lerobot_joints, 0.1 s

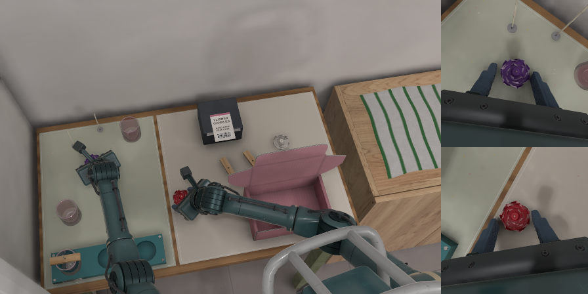R joints 54 -14 -77 51 34 -54 28, 527 189 20, 41 33 -85, 65 -76 2, 57. L joints 47 22 -17 39 13 -47 23, 687 432 18, 58 25 -78, 39 -92 -1, 59. Torso joints 461. Base. Camera -2 217 1353, 45 -11 -89, -19 -98 2
{"right_j1.pos": 53.9, "right_j2.pos": -13.7, "right_j3.pos": -77.3, "right_j4.pos": 50.8, "right_j5.pos": 34.2, "right_j6.pos": -54.5, "right_j7.pos": 28.1, "right_grip.pos": 52, "left_j1.pos": 46.6, "left_j2.pos": 21.5, "left_j3.pos": -17.2, "left_j4.pos": 39.0, "left_j5.pos": 12.6, "left_j6.pos": -47.1, "left_j7.pos": 23.1, "left_grip.pos": 54, "t1.pos": 460.7, "forward.pos": 0.0, "left.pos": 0.0, "turn_left.pos": 0.0}

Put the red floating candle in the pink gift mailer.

{"right_j1.pos": 53.9, "right_j2.pos": -13.7, "right_j3.pos": -77.3, "right_j4.pos": 50.8, "right_j5.pos": 34.3, "right_j6.pos": -54.4, "right_j7.pos": 28.1, "right_grip.pos": 51, "left_j1.pos": 46.5, "left_j2.pos": 21.5, "left_j3.pos": -17.2, "left_j4.pos": 39.0, "left_j5.pos": 12.7, "left_j6.pos": -47.1, "left_j7.pos": 23.0, "left_grip.pos": 51, "t1.pos": 460.7, "forward.pos": 0.0, "left.pos": 0.0, "turn_left.pos": 0.0}
